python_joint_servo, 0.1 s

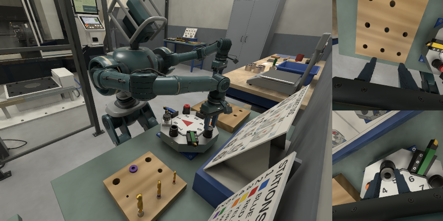R joints 100 10 -99 73 -78 86 -96, 517 -14 938, 0 0 -100, -39 -92 0, 32. L joints 102 70 -78 111 103 -110 35, 387 337 1038, -1 0 -100, -13 -99 0, 53. Torso joints 336. Base. Camera 687 -593 1350, -51 69 -51, 79 61 4
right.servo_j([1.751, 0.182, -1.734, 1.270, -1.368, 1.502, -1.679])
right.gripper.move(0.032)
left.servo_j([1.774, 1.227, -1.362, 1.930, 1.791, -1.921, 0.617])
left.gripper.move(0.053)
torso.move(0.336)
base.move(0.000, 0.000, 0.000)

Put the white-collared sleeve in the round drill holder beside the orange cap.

right.servo_j([1.750, 0.182, -1.735, 1.271, -1.369, 1.501, -1.678])
right.gripper.move(0.047)
